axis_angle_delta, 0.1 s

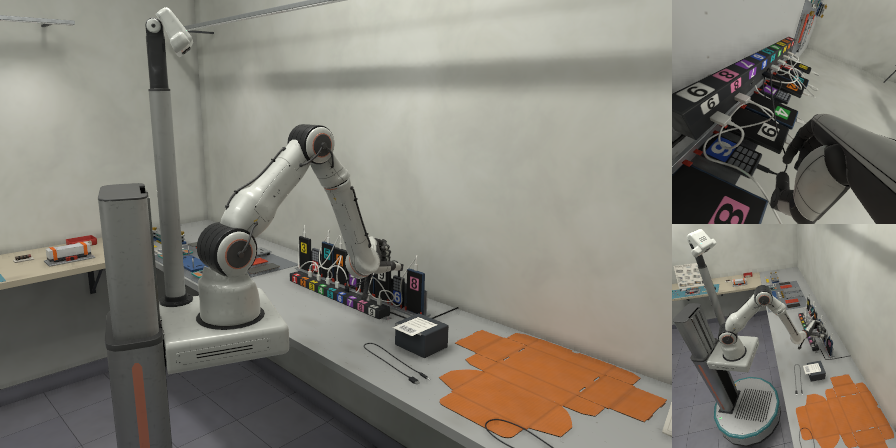R 697 326 948, 94 21 -27, -21 98 2, 5, tips 24 49 154, 24 90 159, 9 62 105, -14 57 93, -31 56 85. Base. Camera -145 -1293 1538, 35 91 -24, 93 -36 -1

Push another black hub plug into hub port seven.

position: -2.6 -0.6 1.9; rotation: 0.02 0.99 0.12 4.3; gripper: 0.3; thumb: 0.0 0.0 0.0; index: 0.0 -0.5 -0.2; middle: 0.0 0.0 0.0; ring: 0.0 0.0 0.0; little: 0.0 0.0 0.0
base: 0.0 0.0 0.0
